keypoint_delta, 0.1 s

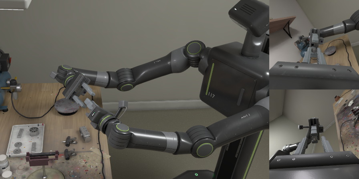R -132 619 936, 57 3 -82, -54 77 -35, 46. L -117 619 912, -56 -3 83, 62 64 45, 17. Camera 858, 4 51 86, 100 -8 0

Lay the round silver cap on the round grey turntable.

R500502499480527487520470513 L500500500496497497503504502
